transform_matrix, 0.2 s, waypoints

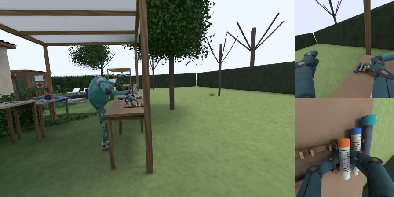R 517 -427 796, 58 -8 -81, 80 -10 59, 20, tips 0 -18 145, 12 18 146, -12 18 146. L 448 19 1263, 54 -84 -7, -82 -51 -25, 126, tips 0 75 145, 12 -74 147, -12 -74 147. Base. Camera 112 -2589 1172, 26 96 -13, 96 -27 -4
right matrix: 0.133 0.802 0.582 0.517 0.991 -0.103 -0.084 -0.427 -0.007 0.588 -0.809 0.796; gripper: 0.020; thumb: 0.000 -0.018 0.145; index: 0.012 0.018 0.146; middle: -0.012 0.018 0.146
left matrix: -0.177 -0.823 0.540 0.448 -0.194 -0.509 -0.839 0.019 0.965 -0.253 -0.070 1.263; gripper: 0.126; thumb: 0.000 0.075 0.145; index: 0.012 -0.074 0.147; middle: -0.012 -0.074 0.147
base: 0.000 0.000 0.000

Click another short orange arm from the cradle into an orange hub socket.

right matrix: 0.125 0.788 0.603 0.519 0.992 -0.093 -0.084 -0.417 -0.010 0.609 -0.793 0.821; gripper: 0.005; thumb: 0.000 0.015 0.125; index: 0.012 -0.010 0.133; middle: -0.012 -0.010 0.133
left matrix: -0.177 -0.823 0.540 0.448 -0.194 -0.509 -0.839 0.019 0.965 -0.254 -0.069 1.263
